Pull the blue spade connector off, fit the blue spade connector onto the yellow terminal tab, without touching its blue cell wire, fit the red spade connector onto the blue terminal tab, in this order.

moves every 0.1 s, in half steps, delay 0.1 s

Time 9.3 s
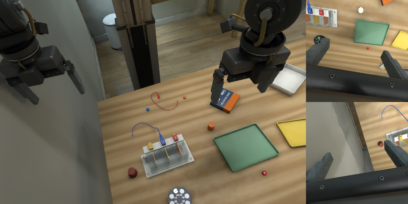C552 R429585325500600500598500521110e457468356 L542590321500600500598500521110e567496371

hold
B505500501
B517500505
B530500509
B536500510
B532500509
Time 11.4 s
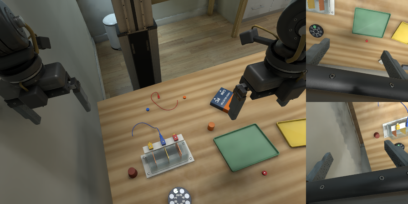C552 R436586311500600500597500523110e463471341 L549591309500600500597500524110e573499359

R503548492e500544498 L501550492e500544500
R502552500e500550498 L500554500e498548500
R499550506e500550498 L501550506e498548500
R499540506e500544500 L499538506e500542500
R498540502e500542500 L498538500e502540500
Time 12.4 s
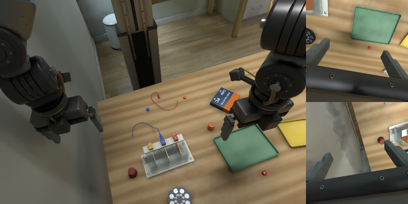C552 R436609309500600500597500523110e463492341 L549614308500600500597500524110e573519359

R498542500e500544500 L500542500e500544500
R500542500e500542500 L500542500e500544500
R500538500e500538500 L500538500e502538500
R500536500e500536502 L500536500e502536500
R500530502e500534504 L500530500e502536500
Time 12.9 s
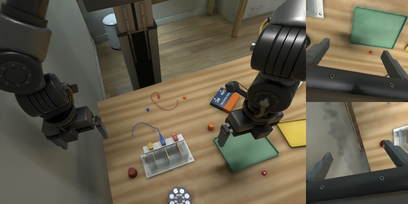C552 R436620309500600500597500523110e463502341 L549625308500600500597500524110e573530359

R500518502 L500518500
R500506500 L500506500
hold
hold
hold
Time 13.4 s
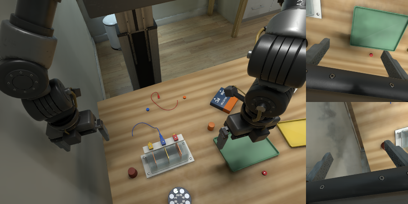C552 R436623310500600500597500523110e463507341 L549628308500600500597500524110e573535359

L486498503500520500460
L472494507500542500460
L455490512500566500460
L445488515500582500460
L439488516500590500460
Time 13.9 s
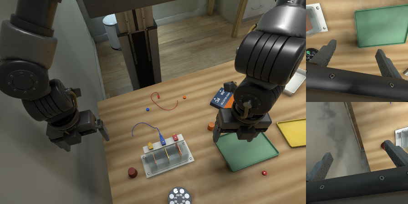C552 R436623310500600500597500523110e463507341 L541627310500600500598500481071e570532358

L439488514500594500460e465470489
L439488514500592500465e465468489
L437488516500594500500e459468490
L437486516500594500500e455468490
L439484514500594500500
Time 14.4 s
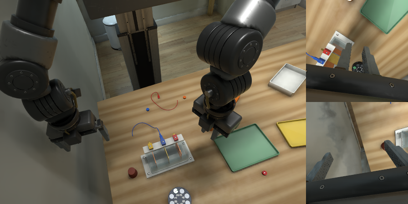C552 R436623310500600500597500523110e463507341 L525623314500600500552500414024e560524355

L439490518500594500500
L439488516500594500500
L439488516500594500500
L437486516500594500500e442468497
L437490516500594500500e450480499
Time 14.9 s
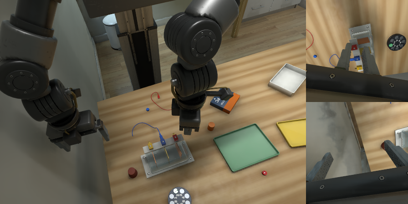C552 R436623310500600500597500523110e463507341 L509621318500600500470500405024e548517354

L439492514500594500500e452490498
L439502516500592500500e460504498
L443512513500590500500e457520496
L449530513500578500500e465540495
L459546510500562500500e473554494
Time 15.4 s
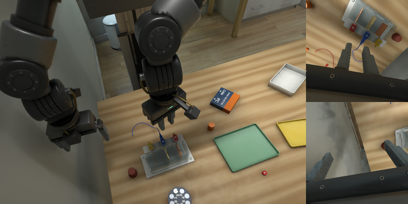C552 R436623310500600500597500523110e463507341 L494622321500600500411500455024e536520353

L478548506500536500500
L490538503
L500522500500502500500
L500508500
L500500500
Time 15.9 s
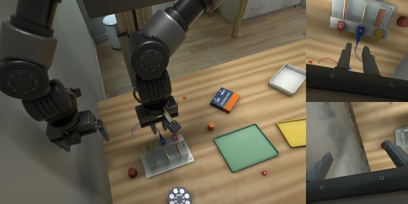C552 R436623310500600500597500523110e463507341 L491630322500600500405500470024e533527352

hold
hold
L500514500e504520498
L500530500e508538499
Re500498502 L498538500500500502500e504542500
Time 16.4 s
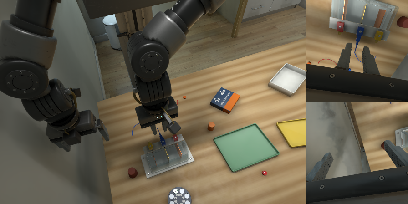C552 R436623310500600500597500523110e463507341 L491632322500600500405500470024e533529352

L500534500
L500526500
L500522504
L500508500
hold
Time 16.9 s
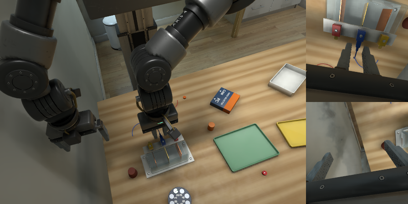C552 R436623310500600500597500523110e463507341 L491640322500600500405500470024e533537352

hold
L500500500500498500476
hold
hold
hold
hold
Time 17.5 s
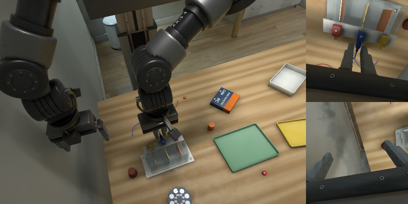C552 R436623310500600500597500523110e463507341 L491640322499600500405500469009e533537352

hold
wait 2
L499500506
L497500510
L494500517
L492498519
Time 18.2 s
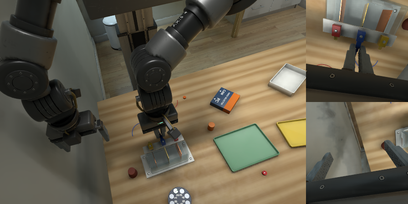C552 R436624309500600500597500523110e463507341 L491640322500600499405500469008e534537352

L490498521502494500500
L488498521504488502500
L492498523504498502500
L498498524504512502500
L500498526504520502500
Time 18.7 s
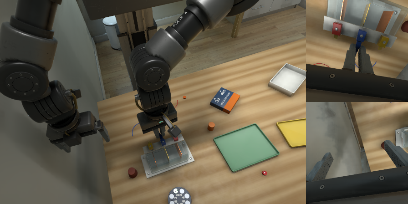C552 R436624309500600500597500523110e463507341 L490640322500600497406499466008e534537352

L500498524506518499500
L494498523506504499500
L486498521506488499500
L484498522504480502500
L489498513502482502500
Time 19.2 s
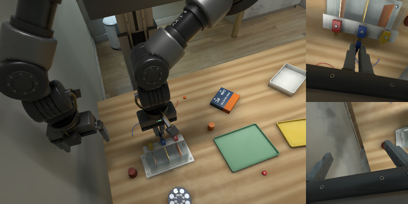C552 R436624309500600500597500523110e463507341 L489640325500600499405500469008e534536352

L500500504500496500500
L506502501500510500500
L506502501500512500500
hold
L498498502500502500500
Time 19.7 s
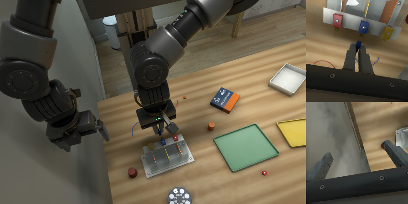C552 R436623310500600500597500523110e463507341 L490640326500600500405500469008e534537352

L498498500
hold
hold
L484500495
L465500491502498500500
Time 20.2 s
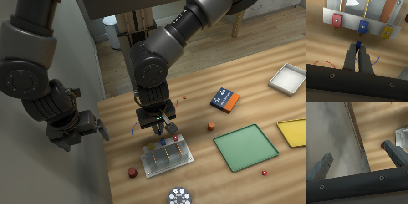C552 R436623310500600500597500523110e463507341 L489640326500600500405500470008e534537352

L451500488502496500500
L453500486
L468500485
L488500483
L499500488
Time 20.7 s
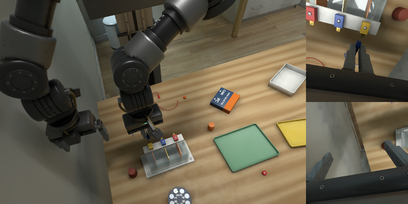C552 R436623310500600500597500523110e463507341 L479640322500600501405500468008e523539353

hold
hold
hold
L500500498498500500500
hold
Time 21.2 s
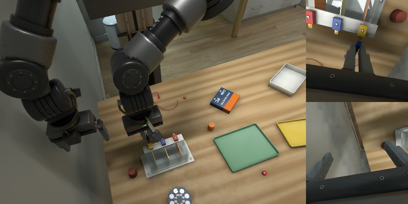C552 R436623310500600500597500523110e463507341 L479640321500600500405500468008e522539354

L502500496
L503500494
L503500490
L505500486e496512500
L506500481e496514500
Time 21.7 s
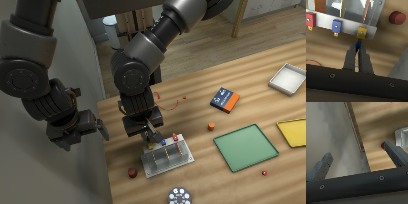C552 R436623310500600500597500523110e463507341 L480640320500600500405500468008e522539354

L508500475e496512500
L509502471
L509502467
L511502465
L511502465
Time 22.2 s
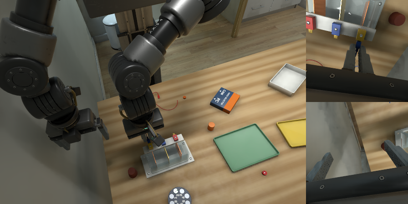C552 R436623310500600500597500523110e463507341 L480640319499600502405500468008e520542354

L509502467
L511502465
L511502467
L509502469
L506502479
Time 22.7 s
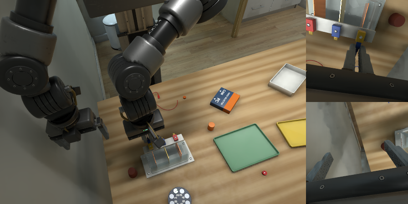C552 R436623311500600499597500523110e463507341 L480640319499600503405500469008e519543355

L503502490
L500502498
L499500506
L499500506
hold
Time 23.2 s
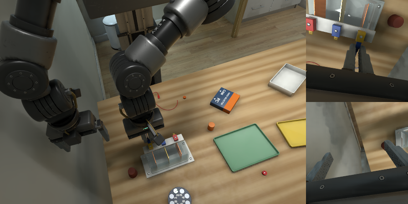C552 R436624309500600500597500523110e463507341 L480640319500600499405500468008e522541354

L499500506
hold
hold
L498500504502500500516
L500500502
hold
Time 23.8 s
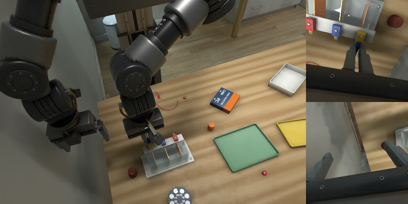C552 R436623309500600500597500523110e463507341 L480640319500600499405500468008e522541354

L500500500
hold
hold
hold
hold
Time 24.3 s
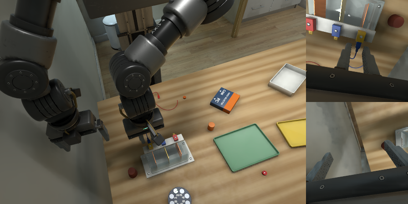C552 R436623310500600500597500523110e463507341 L480640319500600500405500468024e522542354

hold
L500476502
L501454508
L505446536500502500500
L509456572500506500500
L515476595500506500500
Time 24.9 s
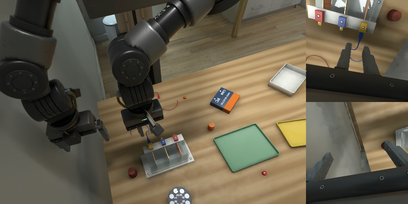C552 R436624310500600500597500523110e463507341 L481632323500600500405500469024e526536353

L516496607500508500500
L516508613502508500500
L514510613502508500500
L514508613502508500500e516510501
L515508615502508500500e506512501
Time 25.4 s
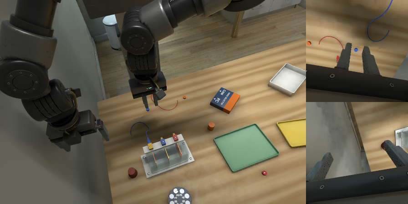C552 R436623310500600500597500523110e463507341 L484631351500600499403499475024e539536352

L516508613500508500500e498512500
L516514611500508500500
L513530601502508498500
L510546585502508498500
L507566556
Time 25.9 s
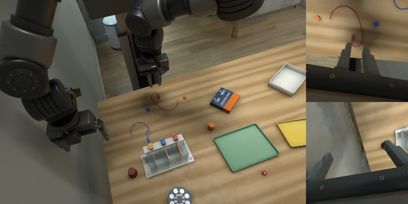C552 R436623310500600500597500523110e463507341 L488636378500600499402500483024e537541352

L504572524
L501562506
L500544500
L500522498
L500508500
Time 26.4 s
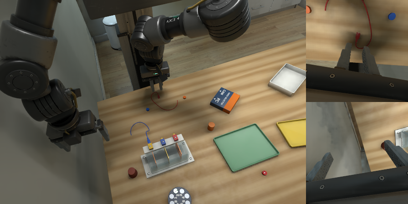C552 R436623310500600500597500523110e463507341 L488651383500600500401500484024e535556355

hold
hold
hold
L502512498
L504526498502502502500
L504534498
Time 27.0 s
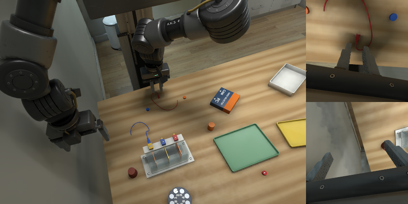C552 R436623310500600500597500523110e463507341 L488652383500600500401500484024e535557355

L502534498500502500500
L500528498
L500520500
L500508500
hold
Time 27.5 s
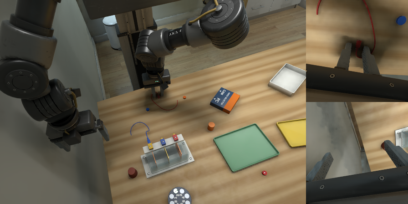C552 R436623310500600500597500523110e463507341 L489659383500600500401500485024e537562357

hold
L500500500500500500476
hold
hold
hold
hold
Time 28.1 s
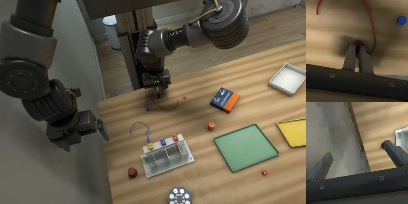C552 R436623310500600500597500523110e463507341 L489659383500600500401500485008e537563357

hold
L500476500
L500448500
L500420500e492434483
L500402500e492416481
L501392492500500500500e496398480
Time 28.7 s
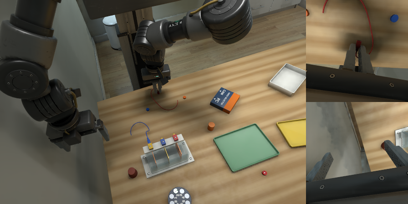C552 R436623310500600500597500523110e463507341 L489647383500600500401500485008e536550354

L502394480500498500500e499382484
L504406455502496500500e513384491
L506422431502494500500e532406499
L508448409502492500500
L508470395500490500500
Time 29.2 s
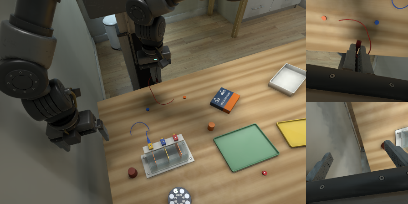C552 R436623310500600500597500523110e463507341 L490623372500600500402500482008e541526352

L510488389500490500500
L510498387498490500500
L506508389498490500500
L502522393498490500500
L494548410
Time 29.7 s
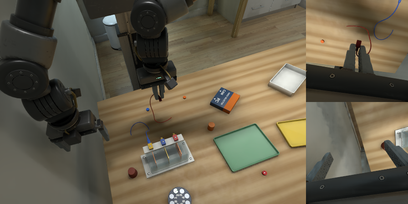C552 R436623310500600500597500523110e463507341 L492622344500600501404500473008e545526352

L485572429498496500500
L481578450
L484564461
L495540468
L502518474
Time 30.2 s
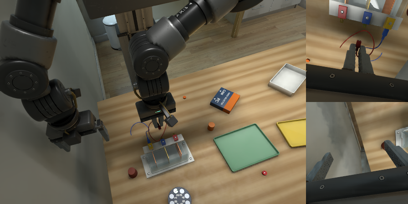C552 R436623309500600500597500523110e463507341 L489637329500600501404500471008e537537352

L503504486
L502500496
hold
hold
hold
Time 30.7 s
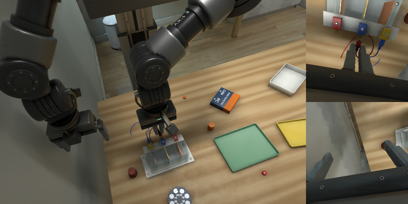C552 R436623310500600500597500523110e463507341 L490639325500600500404500471008e535538352

hold
L502500498500498500500
L501500494500494500500
L501502492
L501500492
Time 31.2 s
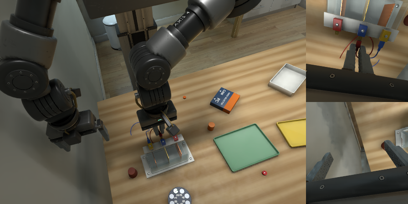C552 R436623310500600500597500523110e463507341 L490639324500600500405500469008e535538352

L503500490
L505500486
L506500481
L508500475
L509500471
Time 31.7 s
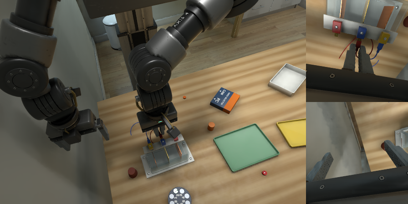C552 R436623310500600500597500523110e463507341 L490639323499600502405500469008e534539352

L511500467
L513500465
L513500463
L511500467
hold
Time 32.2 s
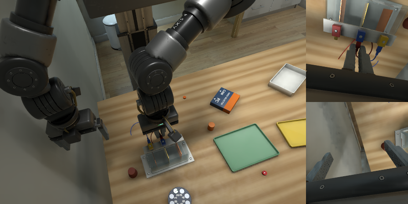C552 R436623310500600500597500523110e463507341 L491639322499600504405500469008e533539353

hold
L509500469
L506500479
L503500490
L502500498
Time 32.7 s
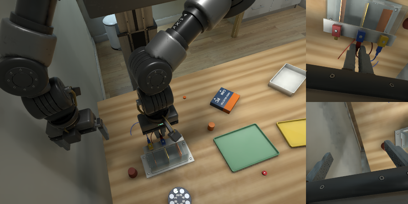C552 R436623310500600500597500523110e463507341 L491639322499600502405500469008e533540352

L499500506
L499500508
hold
hold
L500500504502500500516
